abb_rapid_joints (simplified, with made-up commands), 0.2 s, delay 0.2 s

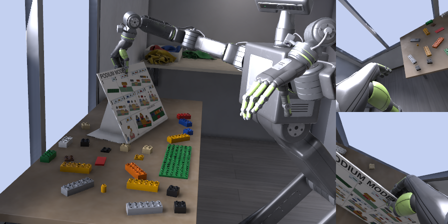R joints 105 64 -89 75 82 -95 44, 500 -458 989, -32 21 -92, 76 -52 -38, 0, tips 15 40 123, 21 52 125, 4 53 125, -12 53 121, -28 53 109. L joints 66 121 -38 132 107 -68 21, 283 399 1050, 0 0 -100, -100 0 0, 96, tips 15 12 123, 21 -106 124, 4 -106 125, -13 -107 122, -28 -104 102. Torso joints 335. Base. Camera 763 1215 1293, -26 -93 -27, -97 25 6
T_ROB_R: MoveAbsJ [104.7,63.7,-89.4,74.9,82.3,-94.9,44.1], v10, fine, tool0;
T_ROB_R: g_MoveTo 0.0;
T_ROB_R: Set_thumb [15.4,40.2,123.3];
T_ROB_R: Set_index [21.0,52.5,124.6];
T_ROB_R: Set_middle [3.5,52.7,124.5];
T_ROB_R: Set_ring [-12.4,52.6,121.4];
T_ROB_R: Set_little [-28.3,53.0,109.3];
T_ROB_L: MoveAbsJ [65.7,121.1,-38.4,132.4,107.2,-68.1,21.5], v10, fine, tool0;
T_ROB_L: g_MoveTo 96.0;
T_ROB_L: Set_thumb [15.0,12.0,123.1];
T_ROB_L: Set_index [21.1,-105.6,124.2];
T_ROB_L: Set_middle [4.0,-106.2,125.3];
T_ROB_L: Set_ring [-12.6,-106.9,121.5];
T_ROB_L: Set_little [-28.1,-104.4,102.2];
Set_torso [335.1];
Set_base [0.0,0.0,0.0];

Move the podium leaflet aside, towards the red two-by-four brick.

T_ROB_R: MoveAbsJ [109.3,67.0,-90.2,84.0,84.1,-99.4,49.6], v200, fine, tool0;
T_ROB_R: Set_thumb [19.1,70.9,107.2];
T_ROB_R: Set_index [20.0,36.5,116.6];
T_ROB_R: Set_middle [4.1,45.2,120.9];
T_ROB_R: Set_ring [-11.8,47.9,119.8];
T_ROB_R: Set_little [-27.3,51.0,108.7];
T_ROB_L: MoveAbsJ [65.8,121.2,-38.7,132.5,107.1,-67.9,21.5], v10, fine, tool0;
Set_torso [336.3];
Set_base [0.0,0.1,0.0];
